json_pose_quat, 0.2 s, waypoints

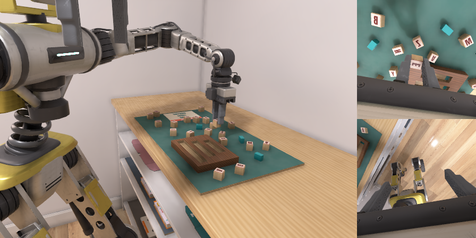R 301 -163 361, 0 0 -100, 0 -100 0, 110. L 435 324 86, 0 0 -100, 65 -76 0, 23. Base. Camera 499 -483 365, -24 91 -33, 97 26 2
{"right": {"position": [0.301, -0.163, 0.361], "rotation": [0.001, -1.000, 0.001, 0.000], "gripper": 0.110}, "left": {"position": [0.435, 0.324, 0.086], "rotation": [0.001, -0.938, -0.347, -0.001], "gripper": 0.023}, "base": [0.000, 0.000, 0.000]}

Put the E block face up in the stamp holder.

{"left": {"position": [0.430, 0.302, 0.085], "rotation": [0.001, -0.992, -0.127, -0.001], "gripper": 0.000}}
